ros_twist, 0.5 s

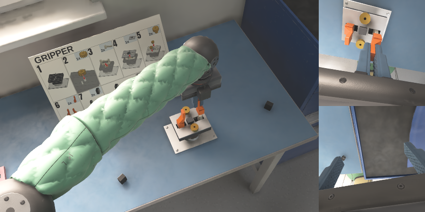R 774 -356 364, 0 0 -100, 0 -100 0, 110. L 659 123 183, 0 0 -100, -14 -99 0, 7. Camera 257 396 969, 49 -19 -85, -48 -88 -8

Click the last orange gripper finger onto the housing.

right_twist: {linear: {x: 0.001, y: 0.002, z: 0.000}, angular: {x: 0.00, y: 0.00, z: 0.00}}
right_gripper: {position: 0.110}
left_twist: {linear: {x: 0.000, y: 0.000, z: -0.016}, angular: {x: 0.00, y: 0.00, z: 0.01}}
left_gripper: {position: 0.000}
